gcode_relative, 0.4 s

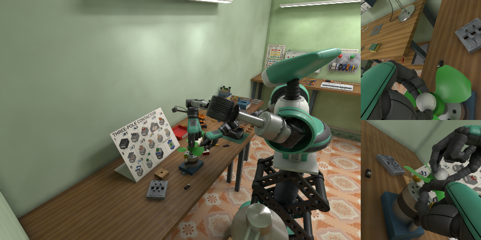R 429 117 899, 30 29 -91, 63 66 42, 0, tips 33 78 94, 29 109 121, 5 40 64, -10 37 58, -22 37 55. L 495 181 972, 1 -1 -100, 47 -88 1, 23, tips 15 -27 124, 24 -66 126, 5 -64 125, -10 -43 56, -22 -42 51. Base. Camera 112 1028 1578, 42 -79 -44, -89 -45 -4

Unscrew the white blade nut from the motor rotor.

T1 M100 (index) 0.2 -0.1 -0.2
T2 G91 G1 X0.4 Y0.3 Z0.4 A0.4 B-0.1 C-14.5 S25.6
T2 M100 (thumb) -3.2 17.9 4.3
T2 M100 (index) 1.7 -11.6 3.1
T2 M100 (middle) 0.0 -7.4 1.8
